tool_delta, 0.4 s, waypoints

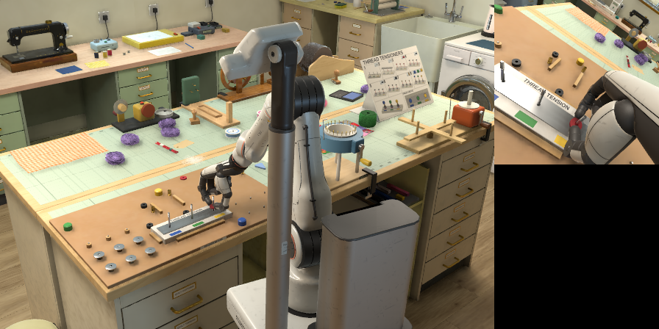R -113 994 1658, -9 99 -9, -68 1 74, 7, tips 24 46 155, 25 85 157, 9 64 89, -15 60 80, -31 60 72. Base. Camera 1042, 0 45 89, 100 0 0

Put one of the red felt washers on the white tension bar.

R498500512500500500493t501512495i502489495m500500500r500500500l501499500 B500500500
